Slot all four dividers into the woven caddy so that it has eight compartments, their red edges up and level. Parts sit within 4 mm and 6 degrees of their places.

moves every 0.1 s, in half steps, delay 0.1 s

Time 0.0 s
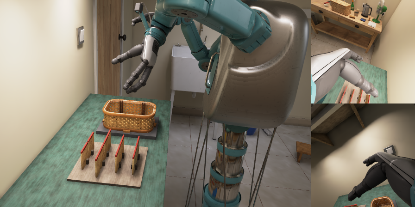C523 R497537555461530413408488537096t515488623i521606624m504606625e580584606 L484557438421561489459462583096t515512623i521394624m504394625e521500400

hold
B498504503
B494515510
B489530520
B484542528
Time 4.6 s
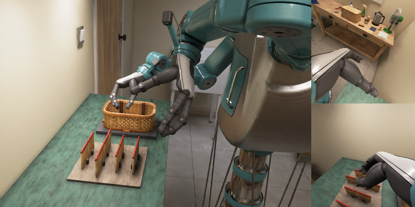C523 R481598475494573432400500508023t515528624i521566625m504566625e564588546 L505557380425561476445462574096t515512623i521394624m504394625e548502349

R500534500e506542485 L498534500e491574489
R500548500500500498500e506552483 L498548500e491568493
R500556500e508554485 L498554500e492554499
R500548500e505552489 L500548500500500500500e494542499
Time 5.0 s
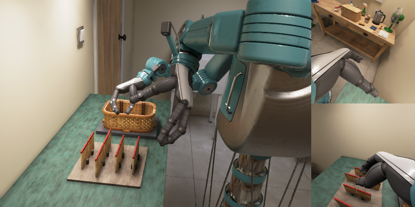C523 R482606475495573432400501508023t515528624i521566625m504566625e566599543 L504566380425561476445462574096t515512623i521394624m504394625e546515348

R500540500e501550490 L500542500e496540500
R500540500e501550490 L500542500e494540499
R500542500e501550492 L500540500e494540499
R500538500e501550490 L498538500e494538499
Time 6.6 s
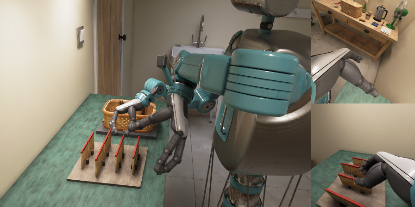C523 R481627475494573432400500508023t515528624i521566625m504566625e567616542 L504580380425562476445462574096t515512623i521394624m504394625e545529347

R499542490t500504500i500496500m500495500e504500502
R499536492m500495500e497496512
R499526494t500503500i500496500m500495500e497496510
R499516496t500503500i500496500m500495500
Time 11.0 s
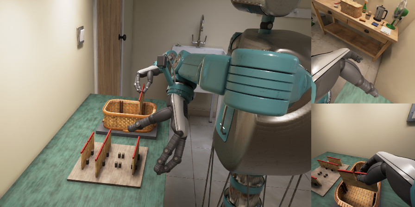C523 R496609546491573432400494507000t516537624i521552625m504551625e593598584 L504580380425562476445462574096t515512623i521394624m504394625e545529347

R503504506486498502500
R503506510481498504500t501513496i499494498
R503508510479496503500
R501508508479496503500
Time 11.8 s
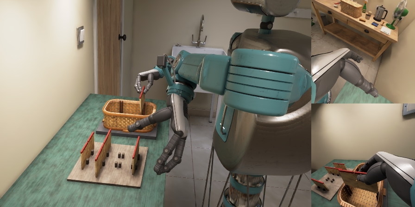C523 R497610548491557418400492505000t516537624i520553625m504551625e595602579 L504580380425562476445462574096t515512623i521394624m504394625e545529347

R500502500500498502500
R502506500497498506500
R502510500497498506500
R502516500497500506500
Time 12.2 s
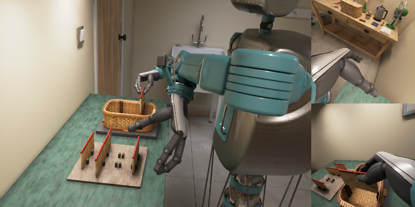C523 R497612548490556417401489504000t516537624i520553625m504551625e595604578 L504580380425562476445462574096t515512623i521394624m504394625e545529347

R500524500498500504500
R500528500
R500524500
R500518500
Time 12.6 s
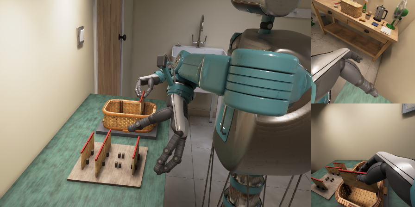C523 R497617548490555417401488504000t516537624i520553625m504551625e596606576 L504580380425562476445462574096t515512623i521394624m504394625e545529347

R500510500
hold
hold
R500508498500498502500
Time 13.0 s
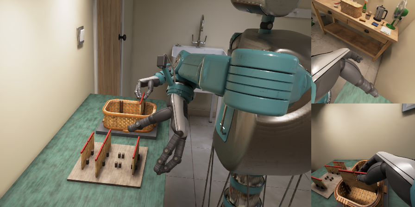C523 R497618548490555417401488504000t516537624i520553625m504551625e596606575 L504580380425562476445462574096t515512623i521394624m504394625e545529347

R500518498t500512495
R498528500502498502500
R500534500
R500528498506500499500
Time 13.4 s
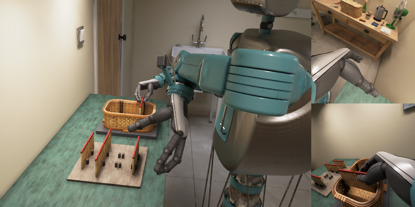C523 R497623548490555417401486503000t516537624i520553625m504551625e595608573 L504580380425562476445462574096t515512623i521394624m504394625e545529347

R500518498508500499500
R500510500510500499500
R500510500510500499500
R500510500508500499500
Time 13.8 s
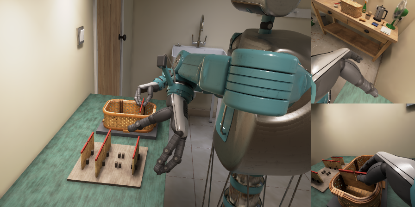C523 R497627547490560421401487502000t516537624i520553625m504551625e596607573 L504580380425562476445462574096t515512623i521394624m504394625e545529347

R500512500508500499500
R500510500510500499500
R500510500510500499500
R500510500508500499500
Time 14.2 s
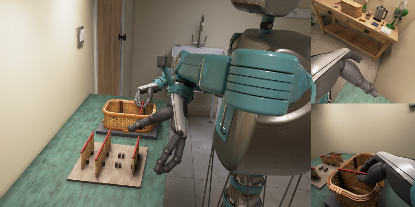C523 R497629547491566425401487501000t516537624i520553625m504551625e596607574 L504580380425562476445462574096t515512623i521394624m504394625e545529347

R500510500508500499500
R500510498510500499500
R500512498510500499500
R500514500
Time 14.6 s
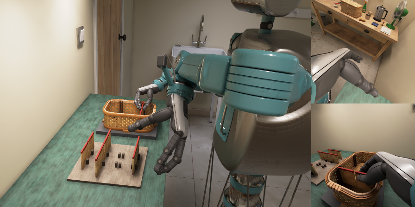C523 R497632547491571430401488500000t516537624i520553625m504551625e596607574 L504580380425562476445462574096t515512623i521394624m504394625e545529347

R500516500502500500500
hold
Rt498512496m500496498
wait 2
R500502500t499506498i500496499m500498499
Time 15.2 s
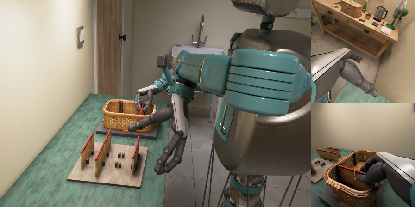C523 R497633547490571430401487500000t517538623i520553625m504551625e596607574 L504580380425562476445462574096t515512623i521394624m504394625e545529347

R500494500500500500500t501500500i500499500m501500500
R500488500t500499500i500501500m500501500
R500482500t500499500i500502500m500501500
R500472500t500498500i500502500m500502500 L500500500
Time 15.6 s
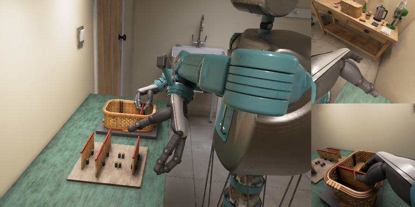C523 R497631548491571430401487500003t517536624i521555626m505553625e596606575 L504580380425562476445462574096t515512623i521394624m504394625e545529347

R499460496t500498500i500503500m500503500
R490450485t499491500i500510500m500512500
R478448467502500498500t499493500
R463458443502502496500t499496500
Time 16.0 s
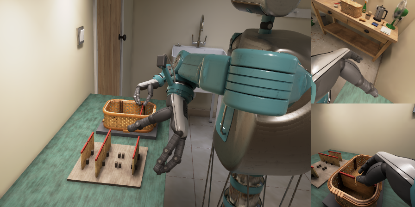C523 R496622545490571431401487500015t516531624i521561626m504560625e594604577 L504580380425562476445462574096t515512623i521394624m504394625e545529347

R449472425502502496500t499499500
R442486414504502497500
R441496410504504497500
R441500410504504497500
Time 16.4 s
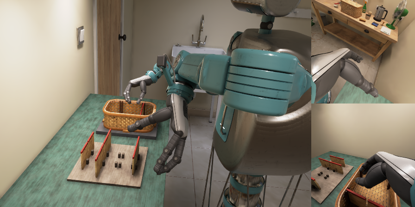C523 R485617529492574433400490501022t515528624i521566626m504565625e579606572 L504580380425562476444462574096t515512623i521394624m504394625e544529347

R441502410505504495500
R439502410505504495500
R439502410504504497500
R441502410504504497500
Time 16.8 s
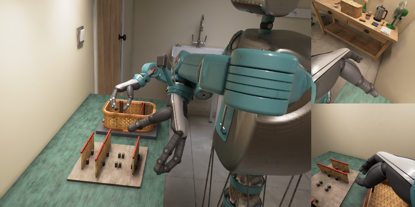C523 R472618510493576436400494504022t515528624i521566626m504565625e563608559 L504580380425562476444462574096t515512623i521394624m504394625e544529347

R442502412504504497500
R446504417504502497500
R451508423502502496500e443474453
R458510434502502496500e449466475
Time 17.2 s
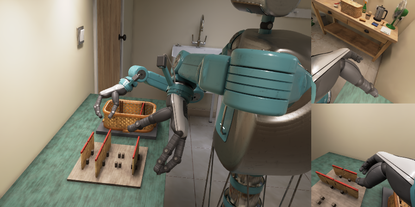C523 R460619491495578438400497505022t515528624i521566626m504565625e550604545 L504580380425562476444462574096t515512623i521394624m504394625e544529347

R462512447502504496500e455464486
R469518458e464472483
R476522467502502500500e476482479
R487520478
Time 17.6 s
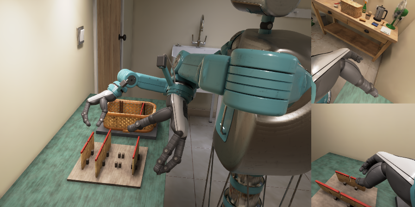C523 R452622480495580440400500507022t515528624i521566626m504565625e542598541 L504580380425562476445462574096t515512623i521394624m504394625e545529347

R493514489500500500500
R498510498
hold
hold
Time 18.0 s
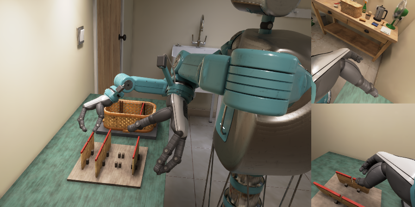C523 R451625478495580440400500507022t515528624i521566626m504565625e541598540 L504580380425562476445462574096t515512623i521394624m504394625e545529347

hold
R500508500
R498516498
R499528494
R497536490t500502501i501496500m500497500
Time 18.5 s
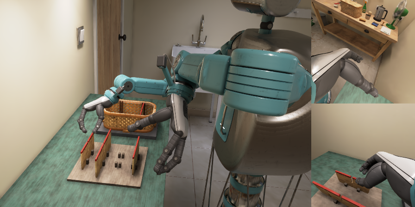C523 R451627477495580440400500507022t515528624i521566626m504565625e541598539 L504580380425562476445462574096t515512623i521394624m504394625e545529347

R497540490t500504501i501494500m500495500
R499536490t500505500i500494500m500495500
R501528492t500506500i500494500m500495500
R500518496t500506500i500494500m500495500
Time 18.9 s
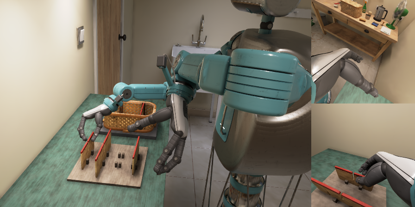C523 R450635475495580440400500507013t515532625i521560626m504560625e542599536 L504580380425562476445462574096t515512623i521394624m504394625e545529347

Ri500494500m500495500
Rt500505500i500493500m500495500
Rt500506500m500495500
Rt500503499i500496499m500499500
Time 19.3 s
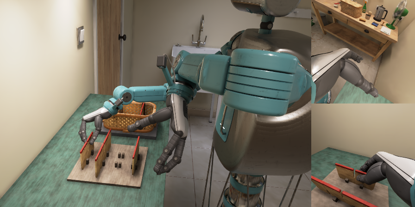C523 R450637475495580440400500507003t515537625i522554627m504555626e542600535 L504580380425562476445462574096t515512623i521394624m504394625e545529347

Rt500508496i499494497m500499498
Rt501513495i499491496m500498498
Rt501515495i499491496m500497498
hold
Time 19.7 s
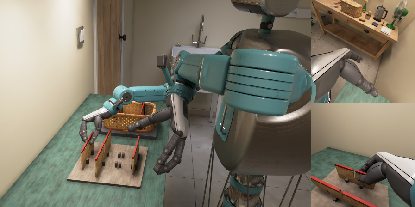C523 R450637475495580440400500507001t515538624i522553626m504554625e542600535 L504580380425562476445462574096t515512623i521394624m504394625e545529347

hold
R498490500
R498480500i499490496
R500460500
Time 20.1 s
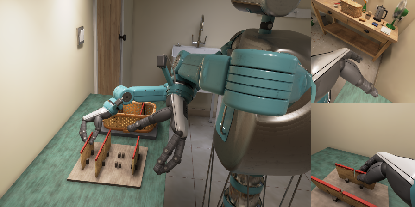C523 R450635475495580440400500507000t515538624i522553626m504554625e542599536 L504580380425562476445462574096t515512623i521394624m504394625e545529347

R500440500
R498418502
R500406504
R505404521
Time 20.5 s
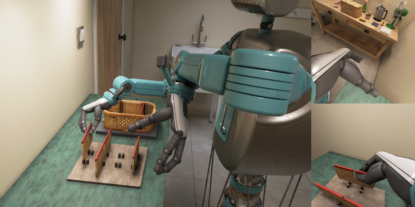C523 R450621475495580440400500508000t515538624i522553626m504554625e539596538 L504580380425562476445462574096t515512623i521394624m504394625e545529347

R512412546e490474551
R519434575500500500500e503480573
R525458592e519490577
R526478600500498502500
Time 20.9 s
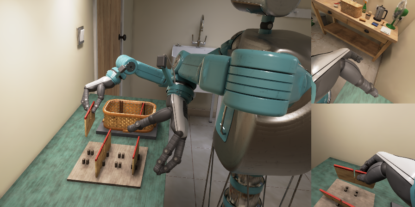C523 R453605487495580440400499508000t515538624i522553626m504554625e540592551 L504581380425562476445462574096t515512623i521394624m504394625e545529347

R527492604
R527498606500498502500
R527500606
R527500604500500502500
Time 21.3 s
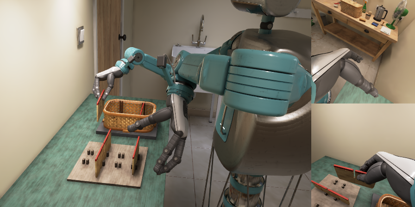C523 R459603509494580440400497507000t515538624i522553626m504554625e549593567 L504580380425562476445462574096t515512623i521394624m504394625e545529347

R527500604
R526500598
R523502592500498502500t503513495i498490496
R519506577
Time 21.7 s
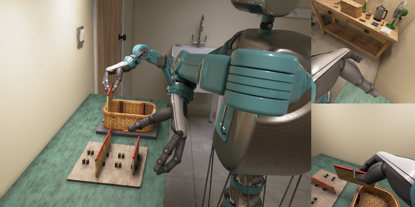C523 R465603531493580440400496507000t515538624i522553626m504554625e559591578 L504580380425562476445462574096t515512623i521394624m504394625e545529347

R514506562
R512510550502500500500
R511512544
R510520535
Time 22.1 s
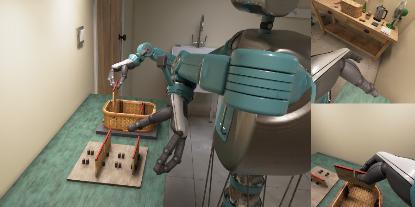C523 R468605544492580440400495506000t515538624i521553626m504554625e565589582 L504580380425562476445462574096t515512623i521394624m504394625e545529347

R507526527
R504526515
R501518504
R500510500
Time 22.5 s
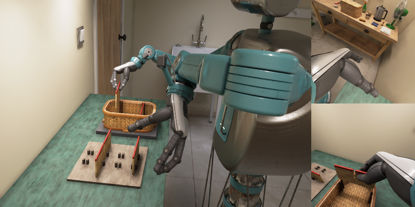C523 R469609549492580440400495506000t515538624i521553626m504554625e567590583 L504580380425562476445462574096t515512623i521394624m504394625e545529347

hold
hold
R502502500498502500500
R504504500498506500500
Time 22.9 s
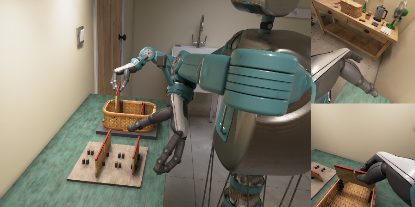C523 R469610549492580440400495507000t515538624i521553626m504554625e567591583 L504580380425562476445462574096t515512623i521394624m504394625e545529347

R506506501498508500500
R508510501498510500500
R506518503
R502522502498504500500
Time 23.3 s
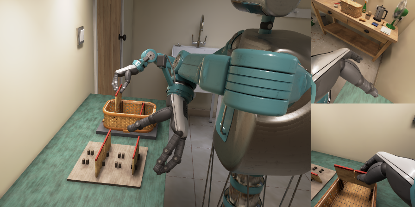C523 R470613549489579440401496513000t515538624i521553626m504554625e570592583 L504580380425562476445462574096t515512623i521394624m504394625e545529347

R500526500
R500528500
R500524500
R500516500
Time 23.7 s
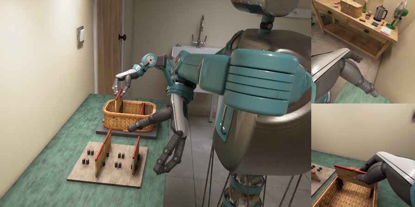C523 R470618549488579439401496514000t515538624i521553626m504554625e571594582 L504580380425562476445462574096t515512623i521394624m504394625e545529347

R500508498
hold
R500500500
hold
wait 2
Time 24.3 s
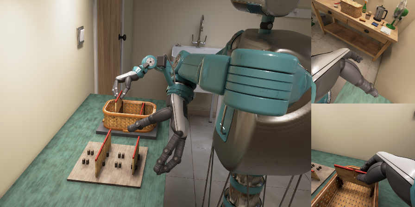C523 R470619549488579439401496514000t515538624i521553626m504554625e571594582 L504580380425562476445462574096t515512623i521394624m504394625e545529347

R498504500498498498500
R496510501499498496500
R496522501
R500532500
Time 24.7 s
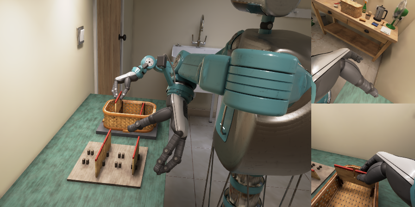C523 R470622549490578439401498513000t515538624i521553626m504554625e570595581 L504580380425562476445462574096t515512623i521394624m504394625e545529347

R502538500
R500538500
R500538500
R500536500
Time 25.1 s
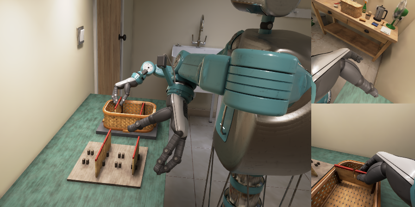C523 R470630549490578439401498513000t515538624i521553626m504554625e571597579 L504580380425562476445462574096t515512623i521394624m504394625e545529347

R500528500
R500518500
R500510500
hold
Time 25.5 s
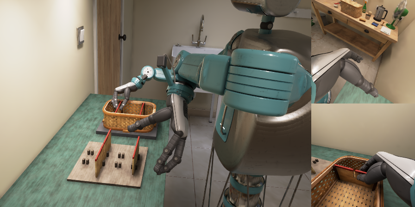C523 R470634549490578439401497513000t516538624i521553626m504554625e571598577 L504580380425562476445462574096t515512623i521394624m504394625e545529347

hold
R500500500t501510497i499492497m500498499
R500494500t500503499i500497499m500499500
R500488500t500499500i500501500m500501500
R500482500i500501500m500501500
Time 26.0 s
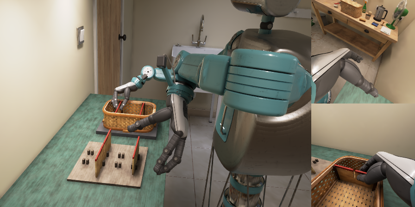C523 R470633549490578439401498513002t515537624i521554626m504555625e571598578 L504581380425562476445462574096t515512623i521394624m504394625e545529347

R500470500t501499500i500502500m500502500
R498460498t501498500i500502500m500503500
R498450482t500494500i500507500m500506500
R499448464498498500500t500491500i500511500m500509500
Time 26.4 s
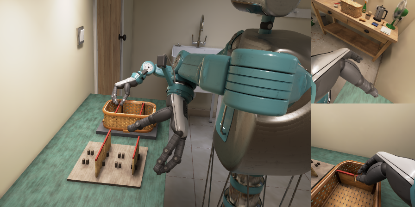C523 R470625548490578439401498513008t516534624i521557626m504558625e570596579 L504580380425562476445462574096t515512623i521394624m504394625e545529347

R496458435t500494500
R493474410496498500500t500497500
R493488398494498499500i500501500
R493498394494498499500
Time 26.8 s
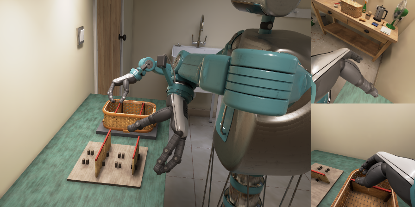C523 R469618530491577437401498512022t516528624i521566626m504565625e566598575 L504580380425562476445462574096t515512623i521394624m504394625e545529347

R495502393496498500500
R495502393496498500500
R493504394496498500500
R493504394496498500500
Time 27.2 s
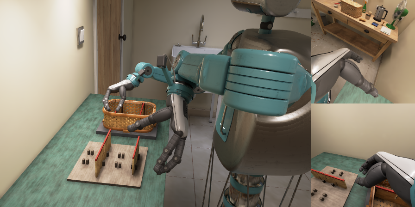C523 R467619504493575434400499510022t515528624i521565626m504565625e560603564 L504580380425562476444462574096t515512623i521394624m504394625e544529347

R493504394496498500500
R493504394494498499500
R494506403e475508442
R495508411496498500500
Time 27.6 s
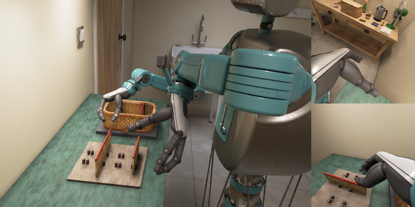C523 R466620485494573432400500509022t515528624i521565626m504565625e554606551 L504580380425562476444462574096t515512623i521394624m504394625e544529347

R495510425
R496512435498498502500e486500464
R497516445498498502500e486496480
R497520457498500500500e490498483
